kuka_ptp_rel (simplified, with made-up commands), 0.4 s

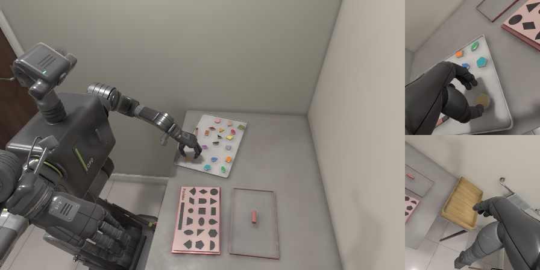R joints 126 74 -66 116 -81 110 -137, 311 -340 498, 0 0 -100, 100 0 0, 96, tips 15 -12 123, 21 106 124, 4 106 125, -13 107 122, -28 104 102. L joints -15 44 -5 136 19 -75 37, 325 286 44, 0 0 -100, -100 -6 0, 39, tips 15 -20 124, 24 -73 125, 6 -74 125, -10 -40 66, -21 -39 60. Torso joints 346. Base. Camera 590 -538 1019, -17 70 -70, 98 19 -4

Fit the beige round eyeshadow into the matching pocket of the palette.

L: PTP_REL {A1 -2.60, A2 0.95, A3 0.58, A4 -0.36, A5 0.65, A6 3.62, A7 -1.56}
